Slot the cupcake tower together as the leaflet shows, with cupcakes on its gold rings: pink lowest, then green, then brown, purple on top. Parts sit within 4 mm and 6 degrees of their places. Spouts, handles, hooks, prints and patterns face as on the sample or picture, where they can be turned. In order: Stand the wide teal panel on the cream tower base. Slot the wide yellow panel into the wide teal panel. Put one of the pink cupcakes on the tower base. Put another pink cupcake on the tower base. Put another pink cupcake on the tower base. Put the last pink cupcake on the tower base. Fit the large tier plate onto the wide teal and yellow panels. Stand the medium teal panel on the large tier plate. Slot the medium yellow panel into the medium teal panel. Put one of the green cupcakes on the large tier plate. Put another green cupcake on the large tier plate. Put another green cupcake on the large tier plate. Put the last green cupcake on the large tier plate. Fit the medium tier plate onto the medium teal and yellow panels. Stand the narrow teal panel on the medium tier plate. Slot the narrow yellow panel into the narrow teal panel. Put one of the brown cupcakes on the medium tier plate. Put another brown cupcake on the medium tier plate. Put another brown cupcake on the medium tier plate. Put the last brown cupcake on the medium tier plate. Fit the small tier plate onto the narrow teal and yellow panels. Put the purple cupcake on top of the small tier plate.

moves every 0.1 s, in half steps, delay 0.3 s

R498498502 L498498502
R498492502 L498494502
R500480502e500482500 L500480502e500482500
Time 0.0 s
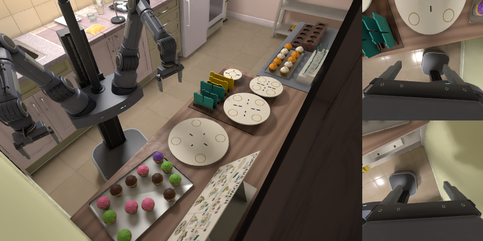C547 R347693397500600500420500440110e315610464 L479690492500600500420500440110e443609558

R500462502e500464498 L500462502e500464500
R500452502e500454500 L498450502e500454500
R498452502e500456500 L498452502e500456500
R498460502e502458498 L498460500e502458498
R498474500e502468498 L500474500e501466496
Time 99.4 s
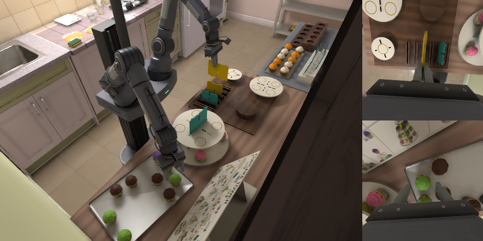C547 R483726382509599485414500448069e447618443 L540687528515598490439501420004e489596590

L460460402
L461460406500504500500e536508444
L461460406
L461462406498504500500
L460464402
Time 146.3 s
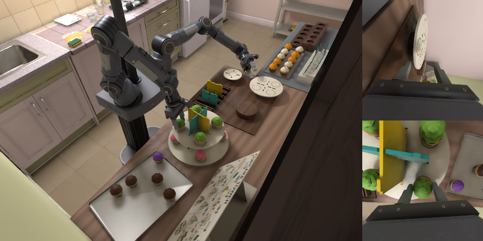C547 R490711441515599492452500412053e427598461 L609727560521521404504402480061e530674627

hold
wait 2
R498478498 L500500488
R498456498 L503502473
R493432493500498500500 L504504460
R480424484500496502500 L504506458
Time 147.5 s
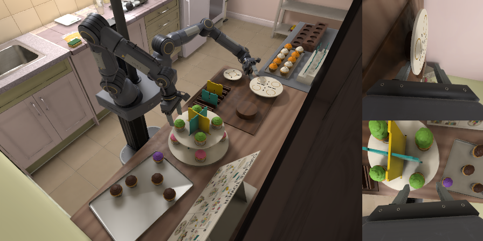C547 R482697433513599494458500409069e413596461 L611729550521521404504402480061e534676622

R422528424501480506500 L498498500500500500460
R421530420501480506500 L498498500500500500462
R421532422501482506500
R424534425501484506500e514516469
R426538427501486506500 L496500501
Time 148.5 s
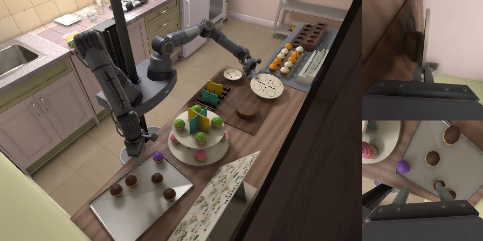C547 R444715393505600500487501401069e412604445 L611729548521520404504402481005e534676622

R467534466
R482518483500500500500
hold
R498498500
hold
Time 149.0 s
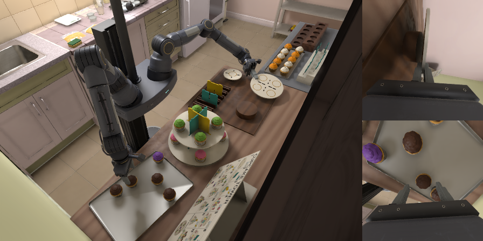C547 R433726382504600500489500401069e413612435 L611729548521520404504402481005e534676622

hold
hold
R498500502
R500500502
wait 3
L498480500498500498500
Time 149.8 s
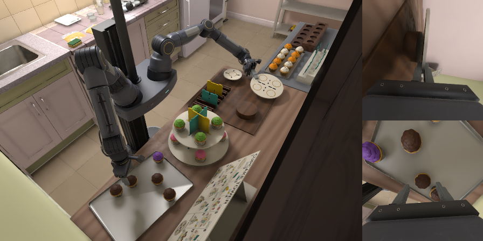C547 R434726382504600500489500401069e413612435 L611729548521519404504402481005e534676622

L496458499491500498500
L485438489489500498500
L469438476491502498500
L442446456500502498500
L421460440508504500500
L411466432513504502500
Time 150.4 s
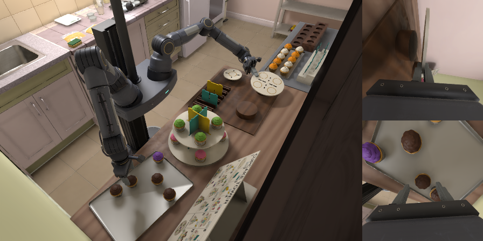C547 R434726382504600500489500401069e413612435 L609721547521515403503401485005e532671625

L411466430515504501500
L413464432513504502500
L413460432511504502500
L413454434508504500500
L413450434506504501500
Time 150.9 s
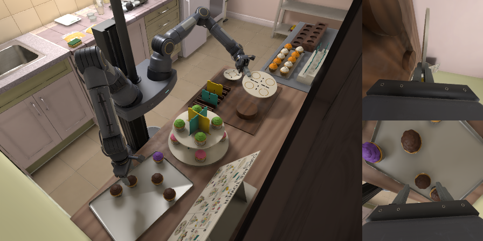C547 R434726382504600500489500401069e413612435 L589711530519524405504403476005e526653628

L416448437504504501500
L416444437504504501500
R498498502 L416442435502504502500
L418442435500504500500
L418442435496504501500
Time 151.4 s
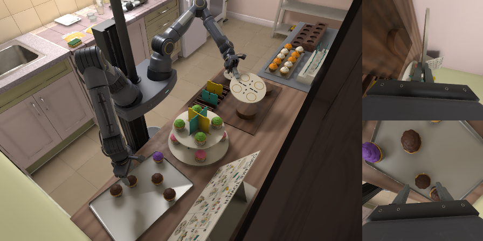C547 R434726382504600500489500401069e413612435 L567699513516532407505405469005e522640625

L420442438494504499500
L418442435492504500500
L416444435489504498500
L413452432487504498500
L411464430485504499500
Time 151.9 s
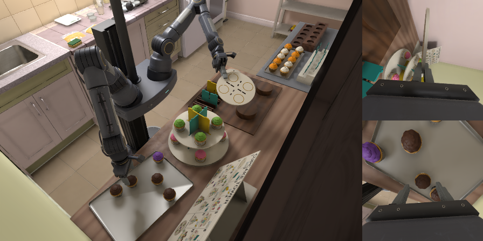C547 R434726382504600500489500401069e413612435 L547685495513531406505405469005e524640622

L410484428484504499500
L410500428481504498500
L411518430479504496500
L415532433479504498500
L416538435479504498500e499662374
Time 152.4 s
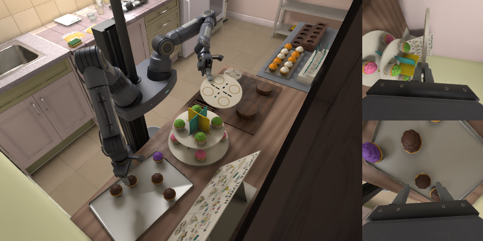C547 R434726382504600500489500401069e413612435 L524676476510520403503402480005e544671604

L423538442481504498500e476644391
L443538460487502498500
L465536478492502500500
L487522494
hold
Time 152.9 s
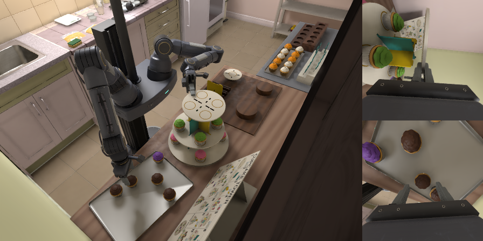C547 R433726382504600500489500401069e413612435 L504685459508502400500400498005e544708576

hold
hold
hold
hold
hold
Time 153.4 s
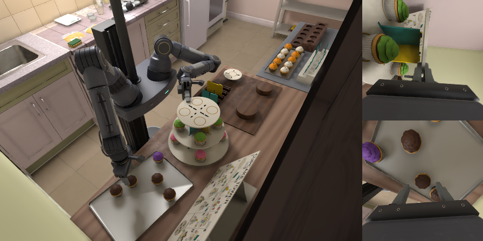C547 R433726382504600500489500401069e413612435 L501689457507501400500400500005e542713575

L501498504
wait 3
L500504500498500498500
L500510500
L500514500
L498514502e497502505
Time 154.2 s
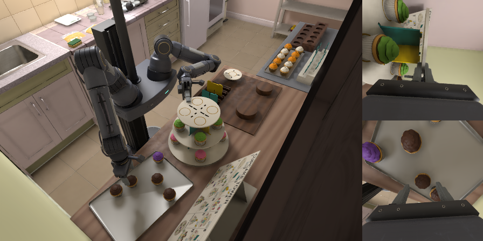C547 R433726382504600500489500401069e413612435 L501689457507500400500400500005e542713575

hold
hold
L500500502
hold
L500500502500500500517
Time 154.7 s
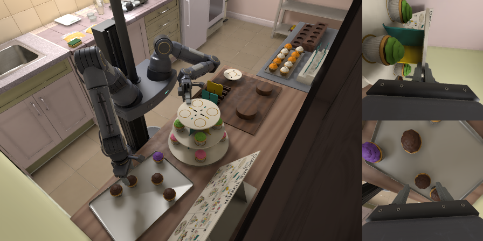C547 R433726382504600500489500401069e413612435 L501692457507499400500400501005e541714576

hold
hold
hold
hold
hold
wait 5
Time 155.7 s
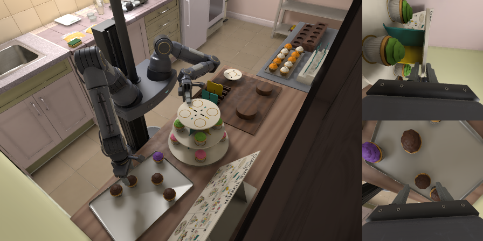C547 R433726382504600500489500401069e413612435 L502692457507500400500400500022e541715577

L496498523500500500508
L495498548500500500492
L498498570502500498500
L499500578505500497500
L507508566517504493500
L517516544526508489500
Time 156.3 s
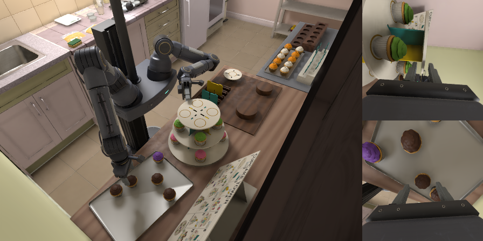C547 R433726382504600500489500401069e413612435 L501692465507500400499400500023e540714585

L525520532534510487500
L524520528534510487500
L524518528534510487500e500334531
L524518528534508487500
L524518528534508487500
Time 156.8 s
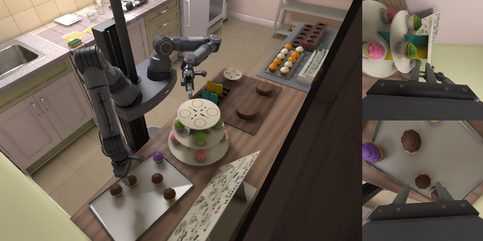C547 R434726382504600500489500401069e413612435 L505696477502522403490403478014e545682601

L524518528536510485500
L524518530534510485500
L524518530534510487500
L524518530534508487500
L524516528532508487500
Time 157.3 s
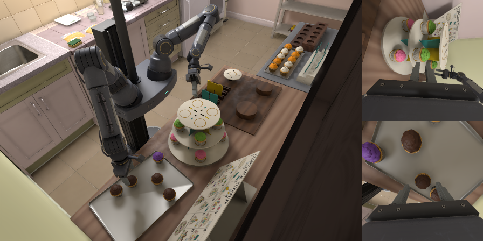C547 R433726382504600500489500401069e413612435 L512701484499551414476416451014e536639602

L522514526528508488500
L521508524524506489500
L521508524524506489500
L522510526524506489500
L522514528528506488500
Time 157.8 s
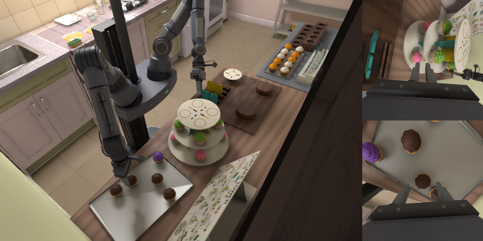C547 R433726382504600500489500401069e413612435 L518706491499572431464435433014e513606585

L525516532532508487500
L527516533534508487500
L529516535534508487500
L529516535534508487500
L529514535536508485500
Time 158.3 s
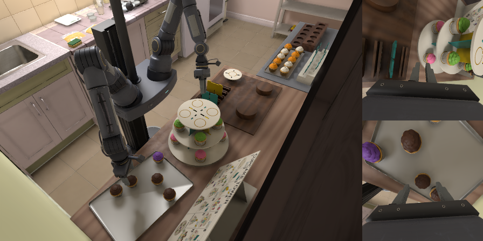C547 R433726382504600500489500401069e413612435 L524709498503587452454458422014e498597570

L529514535536510485500
L527512533534508487500
L527510531530508488500e487504454
L519506525522506489500
hold
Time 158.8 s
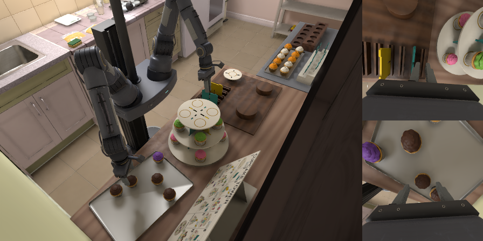C547 R433726382504600500489500401069e413612435 L531712506511597480444489418014e491596556

hold
L498500502
hold
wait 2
L498500502
hold
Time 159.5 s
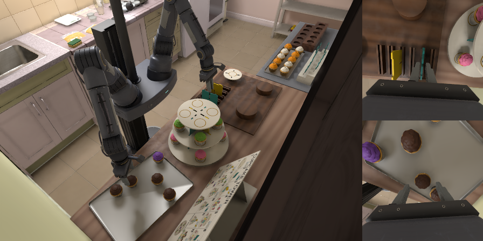C547 R433726382504600500489500401069e413612435 L534713509515598489442500418014e489596552

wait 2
L500512502
L500528502
L500540502
L498542500
L498538502
L498532502500500502500
L500518502
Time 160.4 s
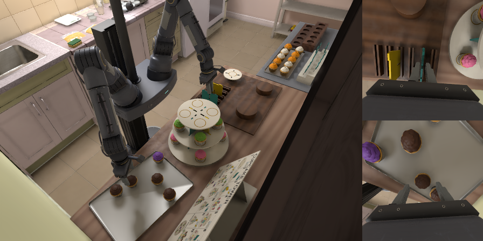C547 R433726382504600500489500401069e413612435 L534720509515598489442500418014e493599547

hold
hold
L498498502500500498486
hold
hold
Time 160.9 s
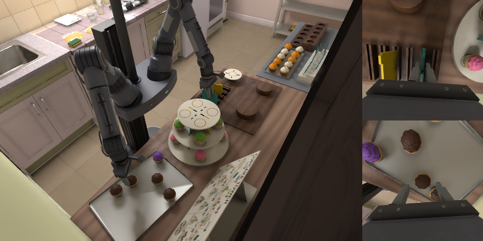C547 R433726382504600500489500401069e413612435 L534725508514598490442500418014e496601544

hold
hold
hold
hold
hold
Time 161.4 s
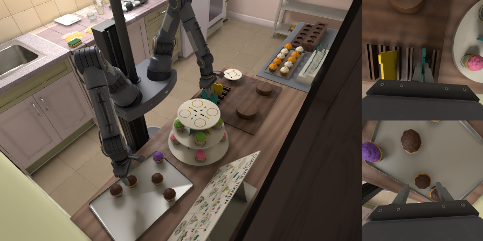C547 R433726382504600500489500401069e413612435 L534725508515598490442500418004e495601543

L498478502
L498452500500502500500
L497430495500510500500
R498498502 L494420489498520502500
L493418483498528502500
L491422477500534500500
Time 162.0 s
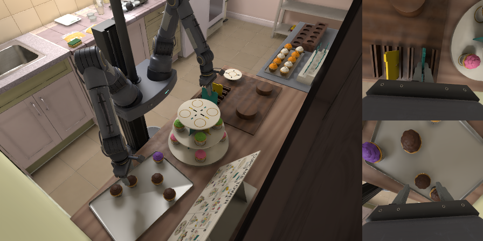C547 R433726382504600500489500401069e413612435 L533717508515598490440501420004e491598549

L491422473500538500500
L489424474500538500500
L489424476500540500500
L489426476500540500500
L489428474500538500500
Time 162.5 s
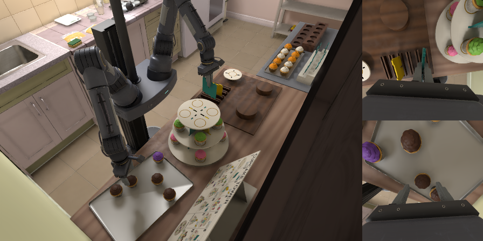C547 R433726382504600500489500401069e413612435 L531696501510598485419500442004e488594563

L488430470500538500500
L487440466500538500500
L486446462500538500500
L483454456500538500500
L480460451498538500500
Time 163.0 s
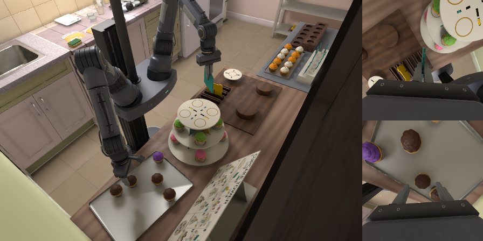C547 R433726382504600500489500401069e413612435 L528678493505598483404500473004e488594567

L479472445498538500500
L478478441500538500500
L477488437500538500500
L476492429500538500500e506516436
L473498428498538500500e505520432
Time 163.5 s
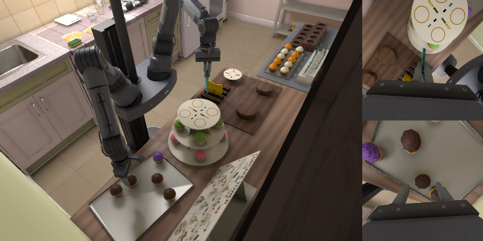C547 R433726382504600500489500401069e413612435 L524669480499598483400500507004e490595559

L473500428498538500500
L473502428498538500500
L476502429500536500500
L473502426500538500500
L474502430498536500500
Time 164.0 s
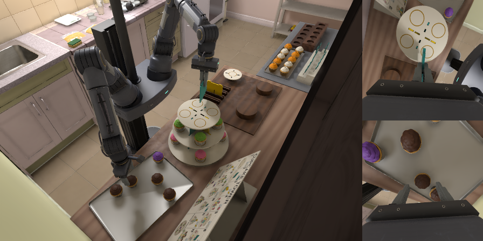C547 R433726382504600500489500401069e413612435 L518669460493598484409500541004e493601542

L478502439498532500500
L483500456498524500500
L491498477500514500500
L497498495
hold
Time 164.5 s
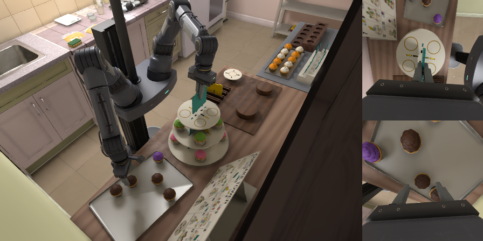C547 R433726382504600500489500401069e413612435 L512670443488598487425500566004e495610526

hold
hold
hold
L500510502498500500500
L500522502
L500524502
